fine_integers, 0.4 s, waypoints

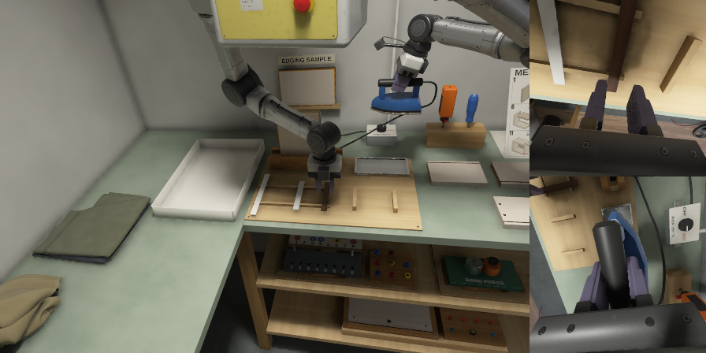R 315 -200 305, -8 34 -94, 98 22 0, 25. L 59 -46 76, 0 0 -100, 22 -98 0, 28. Base. Camera -798 -334 778, 70 41 -58, 42 -90 -13
31523,-20033,30490,-17820,-22215,-3165,2475,5860,-4581,7610,31222,3455,0,2792,0,0,0

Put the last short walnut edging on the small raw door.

31572,-20067,30714,-17837,-22233,-3174,0,6015,-4222,2100,31214,3400,3,2792,-16,2,-1
